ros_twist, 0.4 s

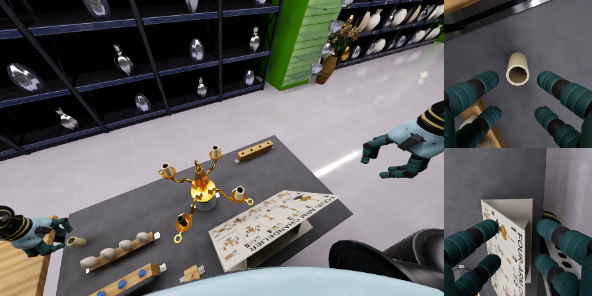R 275 -468 400, 0 0 -100, -96 -27 0, 33, tips 18 -25 131, 19 24 131, -19 24 131, -19 -24 131. L 323 544 118, 0 0 -100, 100 -7 0, 32, tips 19 24 131, 19 -24 131, -19 -24 131, -19 24 131. Base. Head -10 50. Camera 127 -13 735, 63 -11 -77, -17 -98 0

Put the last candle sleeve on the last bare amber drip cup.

right_twist: {linear: {x: -0.001, y: 0.000, z: 0.000}, angular: {x: 0.00, y: 0.00, z: 0.00}}
right_gripper: {position: 0.033}
right_thumb: {thumb_x: 0.000, thumb_y: 0.000, thumb_z: 0.000}
right_index: {index_x: 0.000, index_y: 0.000, index_z: 0.000}
right_middle: {middle_x: 0.000, middle_y: 0.000, middle_z: 0.000}
right_ring: {ring_x: 0.000, ring_y: 0.000, ring_z: 0.000}
left_twist: {linear: {x: -0.001, y: 0.001, z: -0.058}, angular: {x: 0.00, y: 0.00, z: 0.00}}
left_gripper: {position: 0.022}
left_thumb: {thumb_x: 0.000, thumb_y: -0.014, thumb_z: 0.000}
left_index: {index_x: 0.000, index_y: 0.014, index_z: 0.000}
left_middle: {middle_x: 0.000, middle_y: 0.012, middle_z: 0.000}
left_ring: {ring_x: 0.000, ring_y: -0.014, ring_z: 0.000}
cmd_vel: {linear: {x: 0.000, y: 0.000}, angular: {z: 0.000}}
head: {pan: 0.00, tilt: 0.00}
